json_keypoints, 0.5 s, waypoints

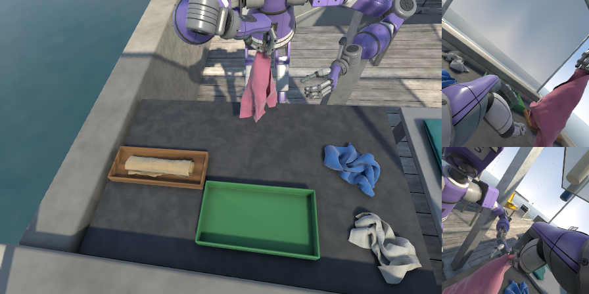R 521 -65 1215, -13 30 -95, -42 85 33, 0, tips 14 45 122, 22 56 125, 4 55 124, -12 51 122. L 451 109 1002, 15 -97 -21, -99 -12 -12, 41, tips 15 -19 124, 21 -75 126, 4 -75 125, -13 -75 121. Base. Camera 1119 -97 1647, -52 -13 -85, -7 99 -11
{"right": {"points": [536.5, -100.4, 1328.8, 525.0, -73.1, 1212.1, 516.7, -56.1, 1218.6], "thumb": [14.4, 44.5, 122.0], "index": [21.9, 55.8, 124.9], "middle": [4.0, 54.7, 124.3], "ring": [-12.4, 51.2, 121.6]}, "left": {"points": [433.6, 224.5, 1027.0, 421.2, 104.7, 997.9, 481.5, 112.3, 1005.1], "thumb": [14.6, -18.8, 124.4], "index": [21.1, -75.1, 125.6], "middle": [3.8, -74.9, 125.3], "ring": [-12.7, -75.5, 121.5]}, "base": [0.0, 0.0, 0.000]}

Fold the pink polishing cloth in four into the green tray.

{"right": {"points": [542.7, -95.8, 1326.5, 524.5, -70.3, 1210.3, 513.8, -54.8, 1217.1], "thumb": [17.5, 60.0, 115.1], "index": [20.4, 44.3, 120.4], "middle": [3.9, 51.4, 121.9], "ring": [-12.4, 51.1, 121.7]}, "left": {"points": [432.0, 224.9, 1025.5, 420.1, 104.8, 997.9, 480.1, 112.7, 1005.0], "thumb": [14.7, -19.1, 124.4], "index": [21.1, -75.2, 125.5], "middle": [3.9, -74.4, 125.2], "ring": [-12.7, -75.6, 121.5]}, "base": [-0.3, 0.0, 0.001]}
